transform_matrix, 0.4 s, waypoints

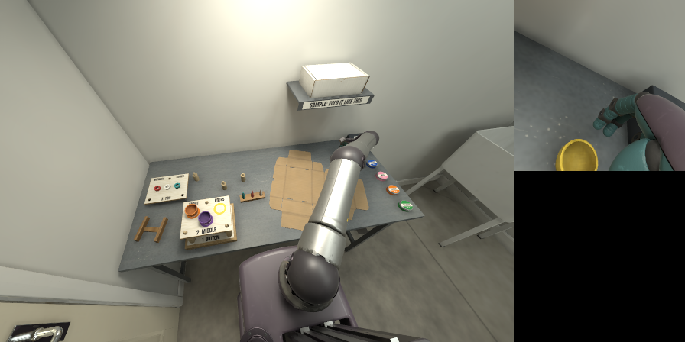R 646 -496 59, 0 0 -100, 96 -28 0, 63, tips 15 8 124, 23 86 126, 7 86 126, -10 40 66, -21 39 59. Base. Camera 18 138 787, 62 -11 -78, -17 -98 0
matrix: 0.281 0.960 0.000 0.646 0.960 -0.281 0.000 -0.496 0.000 0.000 -1.000 0.059; gripper: 0.063; thumb: 0.015 0.008 0.124; index: 0.023 0.086 0.126; middle: 0.007 0.086 0.126; ring: -0.010 0.040 0.066; little: -0.021 0.039 0.059
base: 0.000 0.000 0.000

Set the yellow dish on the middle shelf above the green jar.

matrix: 0.281 0.960 0.001 0.644 0.960 -0.281 0.000 -0.491 0.001 0.001 -1.000 0.031; middle: 0.007 0.087 0.126
